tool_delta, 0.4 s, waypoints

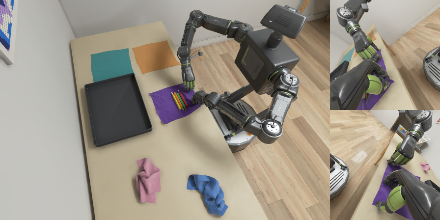R 166 1040 836, 2 100 -2, 27 -2 -96, 54, tips 16 12 124, 21 80 125, 4 81 125, -13 79 122, -27 80 109. L 226 1035 686, -1 100 2, 37 2 -93, 0, tips 17 -44 122, 22 -58 126, 4 -55 124, -12 -51 122, -28 -53 109. Base. Camera 1835, 0 85 52, 100 0 0

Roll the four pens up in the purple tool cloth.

R500503506499500500464t501524497i500486498m500490499r500492500l500492500 L499498500t501487495i498511496m500504498r500500500l500500500 B500500500
